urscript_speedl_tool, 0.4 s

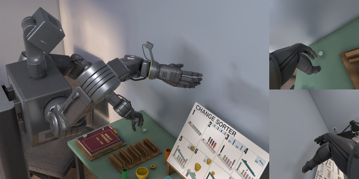R 178 813 1317, 81 27 52, 55 -5 -83, 81, tips 13 -10 103, 18 89 104, 3 90 105, -11 90 102, -24 88 86. L -12 1423 1772, 0 100 0, -58 0 -82, 29, tips 12 -18 104, 19 -60 105, 6 -61 105, -9 -34 55, -18 -33 50. Base. Camera 2208, -1 56 83, 100 2 0

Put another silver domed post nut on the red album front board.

speedl(in_tool([0.000, 0.001, 0.001, 0.00, 0.00, 0.00]), a=5) # right
rq_move(0) # right
set_thumb([0.000, 0.000, 0.000]) # right
set_index([0.000, 0.000, 0.000]) # right
set_middle([0.000, 0.000, 0.000]) # right
set_ring([0.000, 0.000, 0.000]) # right
set_little([0.000, 0.000, 0.000]) # right
speedl(in_tool([0.038, -0.066, 0.018, -0.01, 0.02, 0.00]), a=5) # left
rq_move(162) # left
set_thumb([0.000, 0.000, 0.000]) # left
set_index([0.000, 0.000, 0.000]) # left
set_middle([0.000, 0.000, 0.000]) # left
set_ring([0.000, 0.000, 0.000]) # left
set_little([0.000, 0.000, 0.000]) # left
set_base([0.000, 0.000, 0.000])
